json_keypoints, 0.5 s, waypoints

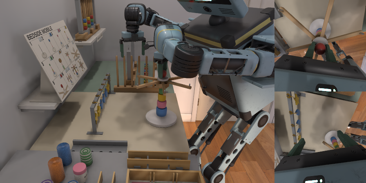R 404 -298 322, 0 0 -100, -100 3 0, 110. L 324 -96 263, 0 0 -100, -80 -60 0, 33. Base. Camera 806 802 653, -33 -84 -43, -93 36 -1
{"right": {"points": [403.7, -297.7, 442.4, 469.2, -299.7, 322.6, 339.3, -295.7, 322.1]}, "left": {"points": [323.5, -96.1, 383.0, 302.3, -112.3, 263.0, 344.8, -80.1, 263.0]}, "base": [0.0, 0.0, 0.000]}

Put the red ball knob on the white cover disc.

{"right": {"points": [403.6, -297.5, 442.4, 469.1, -299.5, 322.7, 339.2, -295.5, 322.1]}, "left": {"points": [321.9, -95.8, 384.0, 310.9, -94.9, 264.1, 330.9, -97.4, 263.9]}, "base": [0.0, 0.1, 0.000]}
